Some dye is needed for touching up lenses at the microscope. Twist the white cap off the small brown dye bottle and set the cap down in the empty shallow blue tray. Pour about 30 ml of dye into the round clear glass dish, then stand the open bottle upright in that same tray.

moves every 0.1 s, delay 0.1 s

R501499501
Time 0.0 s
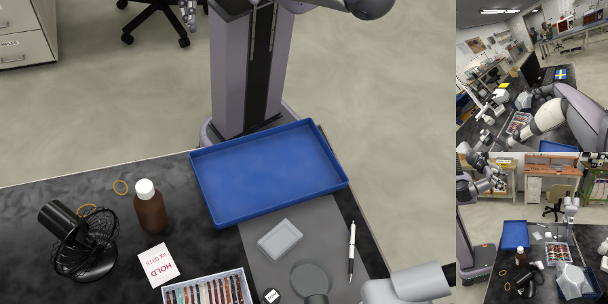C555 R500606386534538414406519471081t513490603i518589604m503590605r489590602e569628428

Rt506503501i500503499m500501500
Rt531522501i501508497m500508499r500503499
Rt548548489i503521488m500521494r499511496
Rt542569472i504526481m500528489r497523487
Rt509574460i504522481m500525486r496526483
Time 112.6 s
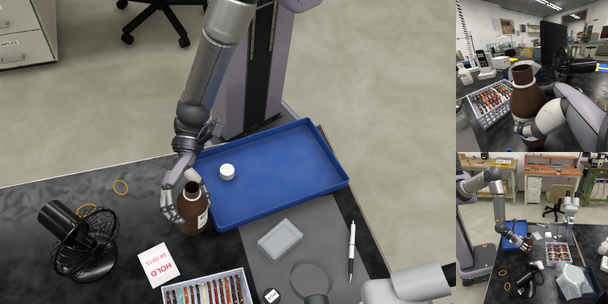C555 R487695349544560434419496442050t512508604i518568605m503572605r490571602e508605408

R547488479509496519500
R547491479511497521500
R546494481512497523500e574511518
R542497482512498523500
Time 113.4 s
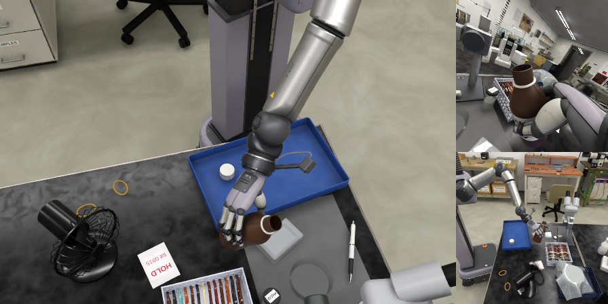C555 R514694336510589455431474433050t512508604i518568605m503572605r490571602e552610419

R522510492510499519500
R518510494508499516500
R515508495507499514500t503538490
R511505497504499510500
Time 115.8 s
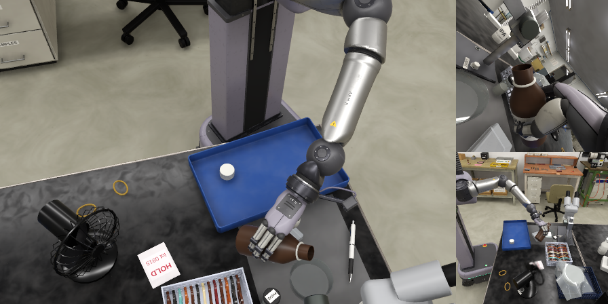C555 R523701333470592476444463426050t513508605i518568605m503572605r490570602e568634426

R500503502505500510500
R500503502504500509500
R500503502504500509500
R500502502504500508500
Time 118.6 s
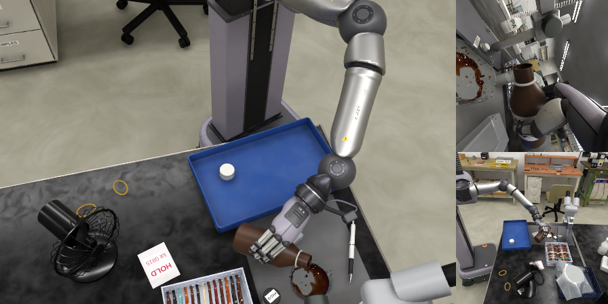C555 R522705334450586486453460422050t514508604i517568605m503571605r490570602e567642425

hold
R501498502500500502500
R501499502501500503500
R501500501501500503500
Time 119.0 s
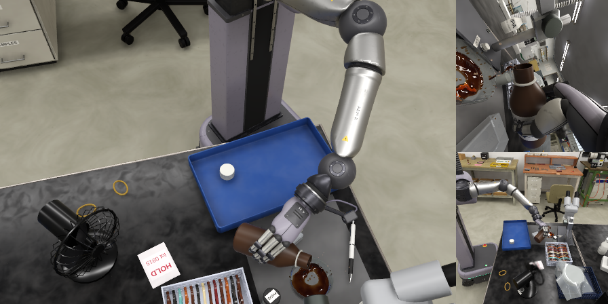C555 R522705334449585486453460421050t514508604i517568605m503571605r490570602e567642425

R500500501502500503500
R500499501
hold
hold
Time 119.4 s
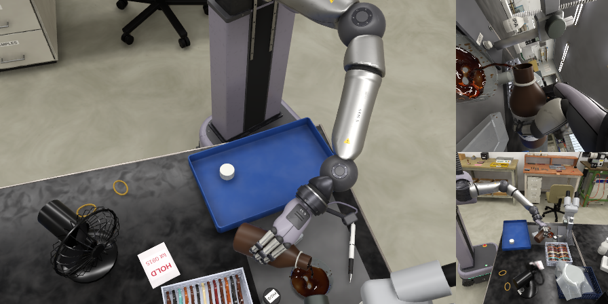C555 R522705334447584488454460421050t514508604i517568605m503571605r490570602e567644425

hold
hold
hold
hold
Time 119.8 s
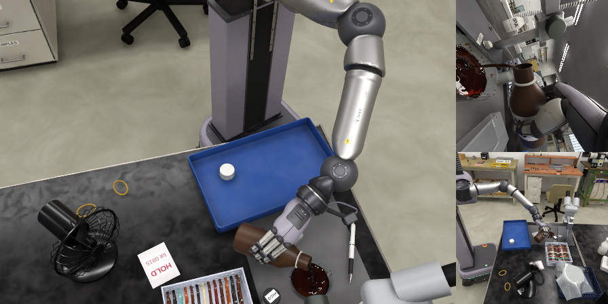C555 R522705334447584488454460421050t514508604i517568605m503571605r490570602e567644425

hold
hold
hold
hold
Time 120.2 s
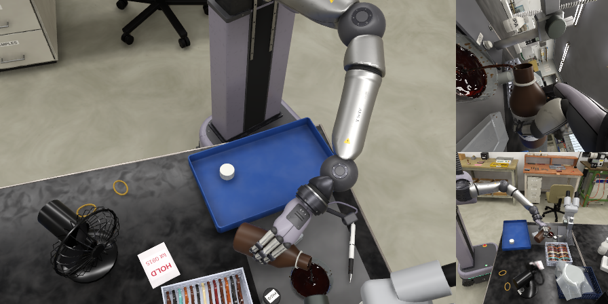C555 R522705334447584488454460421050t514508604i517568605m503571605r490570602e567644425

hold
hold
hold
hold
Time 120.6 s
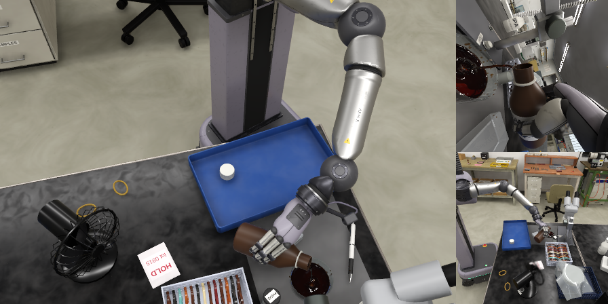C555 R522705334447584488454460421050t514508604i517568605m503571605r490570602e567644425

hold
hold
hold
hold
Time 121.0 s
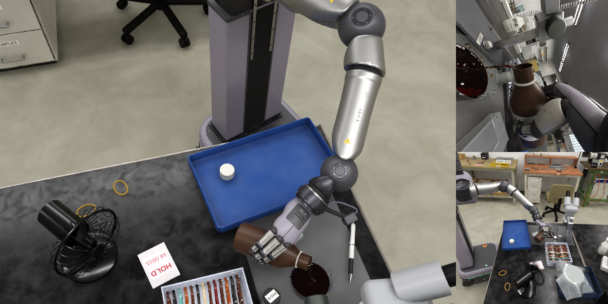C555 R522705334447584488454460421050t514508604i517568605m503571605r490570602e567644425

hold
hold
hold
hold
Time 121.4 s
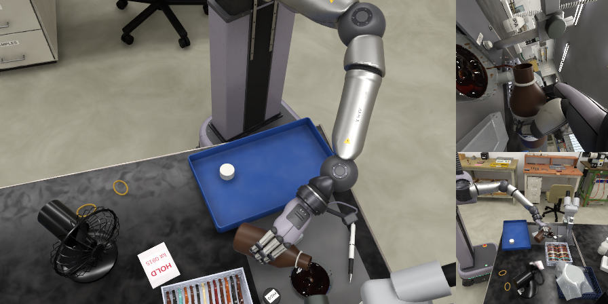C555 R522705334447584488454460421050t514508604i517568605m503571605r490570602e567644425

hold
hold
R500496501497500496500
R500493501495500491500
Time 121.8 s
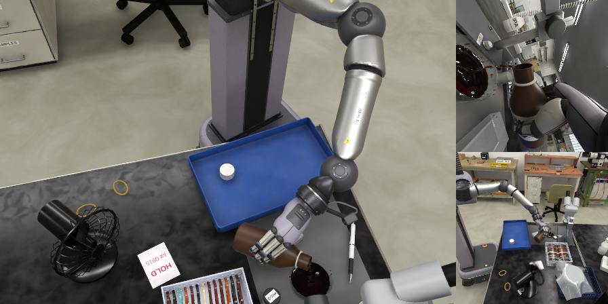C555 R522705334447584488454460421050t514508604i517568605m503571605r490570602e567644425

R500489501492500485500
R501487502490500481500
R502486501489500478500
R503487501489500478500
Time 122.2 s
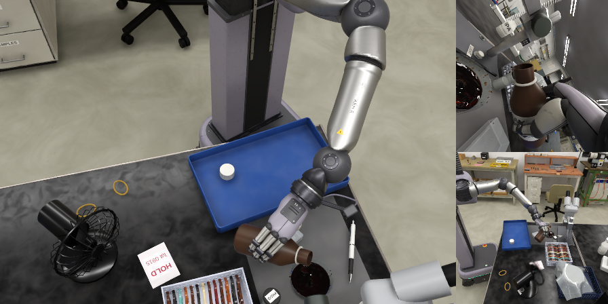C555 R523702333462590480447461424050t514508604i517568605m503571605r490570602e568639425

R503489500490500480500
R503491500492500484500
R502494500495500490500
hold
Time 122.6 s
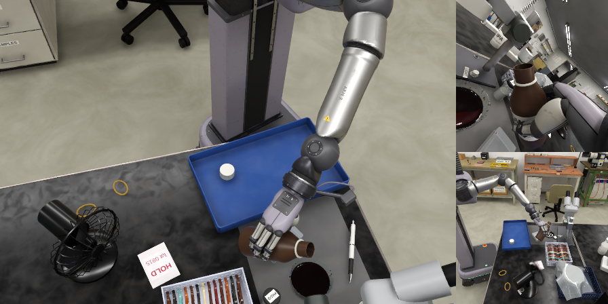C555 R524700333483594470439466428049t514508604i517568605m503571605r490570602e567631425

hold
hold
hold
hold
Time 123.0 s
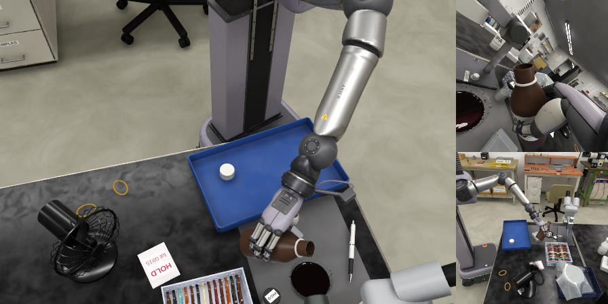C555 R525699332486594469438467429049t514508604i517568605m503571605r490570602e567629425

hold
R500496504499499498500
R500495507498497496500
R499491513496494491500
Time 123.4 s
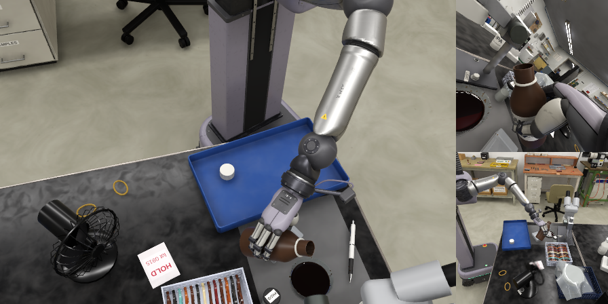C555 R525699333487594468438467428049t514508604i517568605m503571605r490570602e567629425

R498488517495491487500
R496485523493488483500
R496484526493486480500
R497485530493484479500e466453492
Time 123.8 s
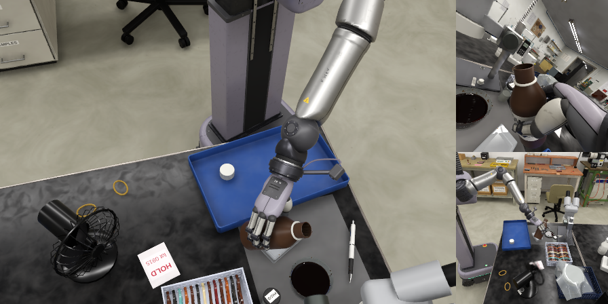C555 R524696338505592462442472424049t514508604i517568605m503571605r490570602e564619425

R498488531494483478500
R498492534496482479500
R498495536498481479500
R498498538499480480500
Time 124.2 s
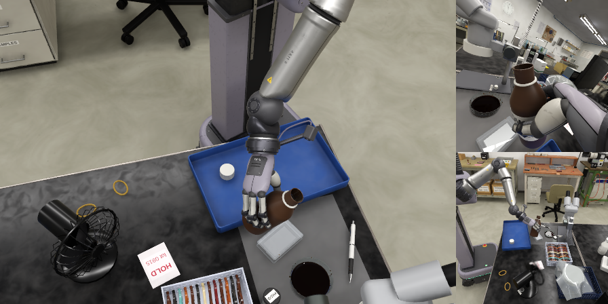C555 R524692348535585460452480415050t514508604i517568605m503571605r490570602e551605422

R498500538500480480500
R497502538500480480500e452498480
R498503537501480480500
R498508535501481482500
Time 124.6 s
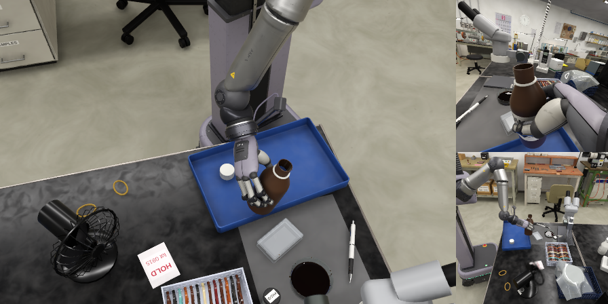C555 R524692361562573471469489406049t514508604i517568605m503571605r490570602e534599416

R498512531501483484500
R497518525501486488500
R497521519501490491500
R498522514501493494500
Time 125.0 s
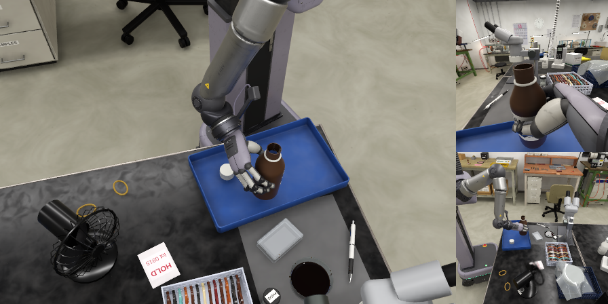C555 R524696371579560486486494401049t514508604i517568605m503571605r490570602e522605408

R500520510501495496500
R500515506
R500511503
R500507501
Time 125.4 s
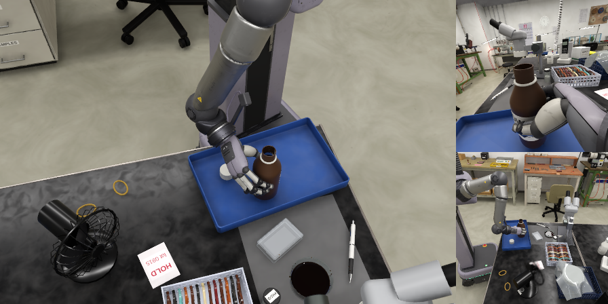C555 R524703375582556491492496400049t514508604i517568605m503571605r490570602e517613404

R501504501500500500500
hold
hold
R500499501
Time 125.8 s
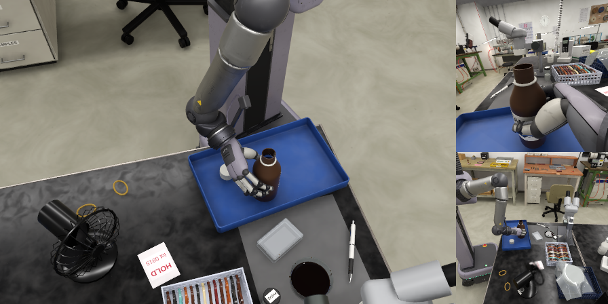C555 R524704375582556491492496400049t514508604i517568605m503571605r490570602e516615403

hold
hold
hold
hold
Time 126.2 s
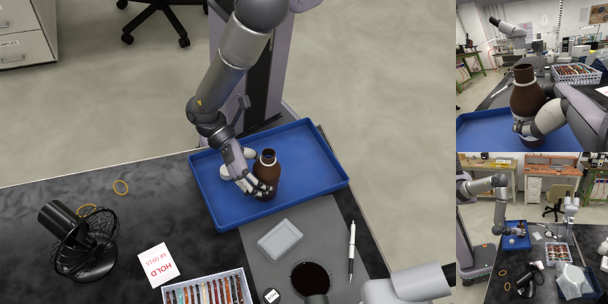C555 R524704375582556491492496400049t514508604i517569605m503571605r490570602e516615403

R501500501
hold
hold
hold
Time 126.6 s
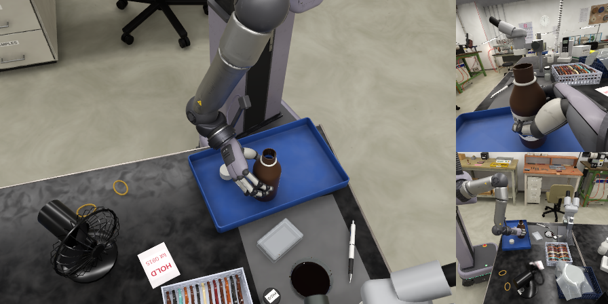C555 R524705375582556491492496400049t514508604i517569605m503571605r490570602e516615403

Rt500522497i500487499m501493499r500497500
Rt499500500i500499500m500499500r500500501
Rt500499500i500501500m500501500r500502500
Rt500498500i500503500m500503500r500503500
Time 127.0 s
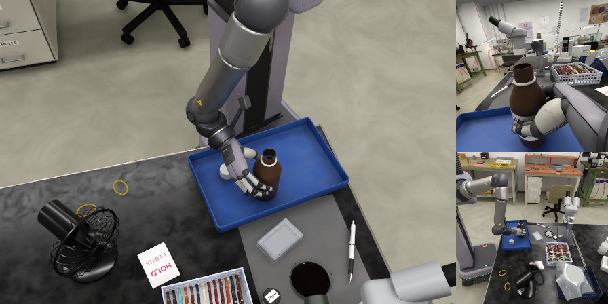C555 R524705375582556491492496400053t515506604i517570605m503572605r489570602e516615403

Rt500498500i500503500m500504500r500504500
Rt499492499i500508500m500508500r500508500
Rt499487499i500515500m500515500r500515500
Rt499486499i500512500r500512500
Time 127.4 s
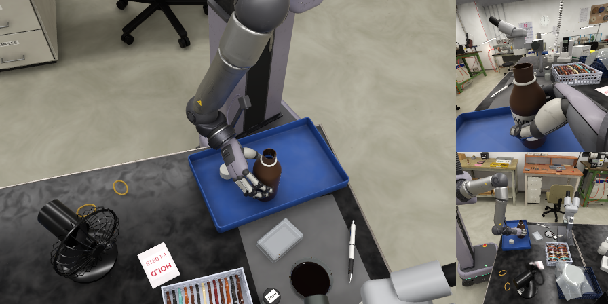C555 R524705375582556491492496400065t514500604i517577606m503579605r489577602e516615403

Rt499491499i501508499
Ri501503499r500504500
Rt499500500m501501500
Ri500502499
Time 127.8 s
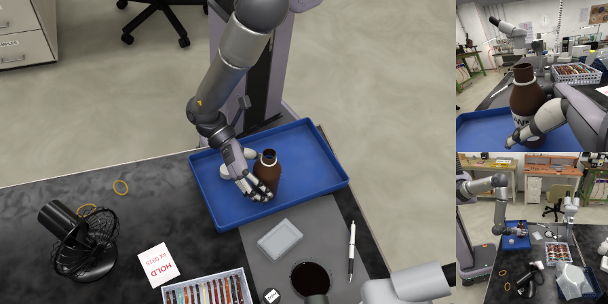C555 R524705375582556491492496400081t513489603i518587605m503589605r489589602e516615403

hold
hold
hold
hold
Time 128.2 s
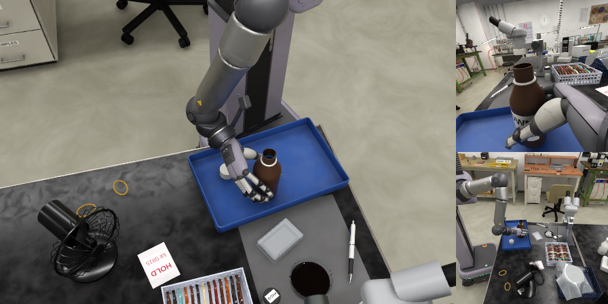C555 R524705375582556491492496400081t513489603i518586605m504590605r489590602e516615403

hold
R500498500
R499497500
R496495501
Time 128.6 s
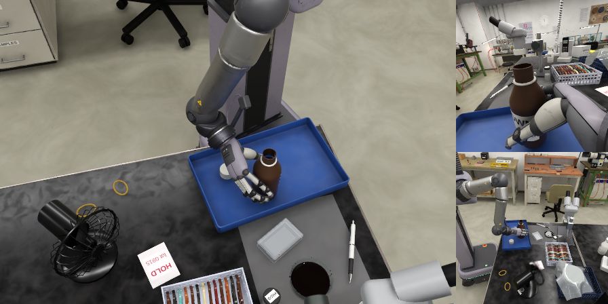C555 R524704375582556491492496400081t513489603i517586605m504590605r489590602e516615403

R490492502
R483486503
R478481504
R475477504
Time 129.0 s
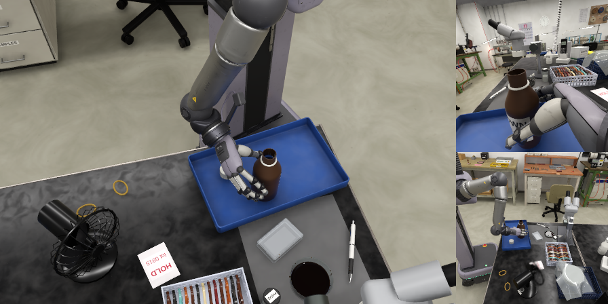C555 R520701375582556491492496400081t513489603i517586605m504590605r489590602e515614404

R474473504
R474468504e499484508
R475463504
R477460504
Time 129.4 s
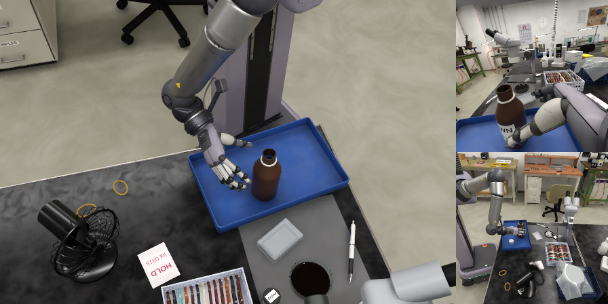C555 R511692376582556491492496400081t513489603i517586605m504590605r489590602e513609406

R480462503
R485470502
R491480502
R496490501
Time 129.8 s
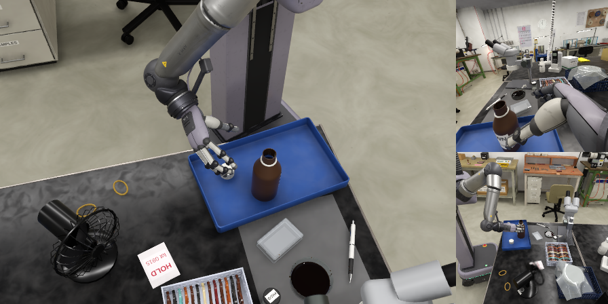C555 R504680377582556491492496400081t513489603i517586605m504590605r489590602e514602410

hold
hold
hold
hold
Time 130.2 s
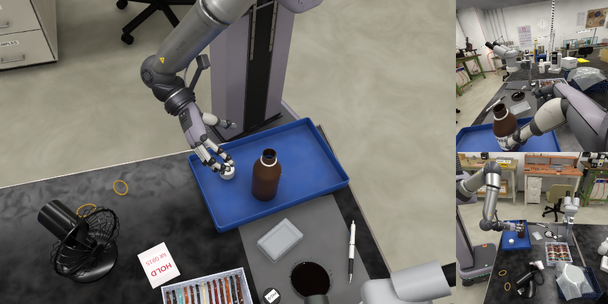C555 R504679377582556491492496400081t513489603i517586605m504590605r489590602e514601411

hold
hold
hold
hold
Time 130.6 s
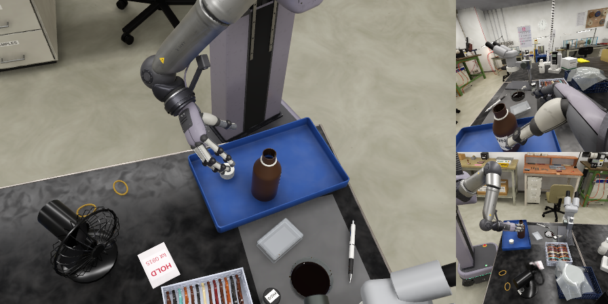C555 R504679377582556491492496400081t513489603i517586605m504590605r489590602e514601411

hold
hold
hold
hold
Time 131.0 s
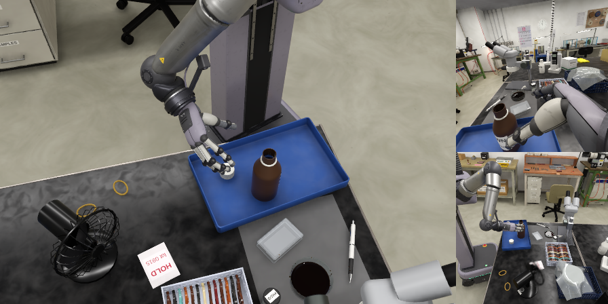C555 R504679377582556491492496400081t513489603i517586605m504590605r489590602e514601410

hold
hold
hold
hold
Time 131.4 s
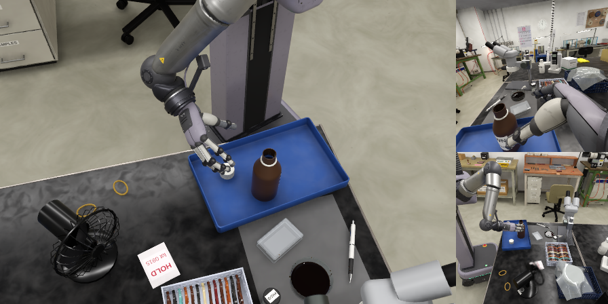C555 R504679377582556491492496400081t513489603i517586605m504590605r489590602e514601410

done
